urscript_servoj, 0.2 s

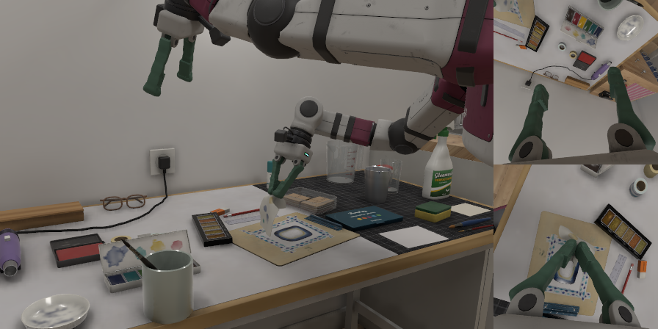R joints 15 48 84 -108 84 -55, 455 -307 879, 27 41 -87, 82 -57 -1, 1. L joints 92 3 38 -157 101 -156, 603 -49 1141, 33 -21 -92, 9 98 -18, 100. Torso joints 750. Camera 258 682 1169, 26 -94 -22, -96 -27 2
servoj([0.2688, 0.8464, 1.4611, -1.8770, 1.4606, -0.9515]) # right
rq_move(253) # right
servoj([1.6067, 0.0600, 0.6639, -2.7412, 1.7615, -2.7276]) # left
rq_move(0) # left
set_torso([0.750])

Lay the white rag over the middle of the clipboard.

servoj([0.2605, 0.8761, 1.4277, -1.8466, 1.4470, -0.9886]) # right
rq_move(242) # right
servoj([1.6065, 0.0603, 0.6639, -2.7424, 1.7619, -2.7281]) # left
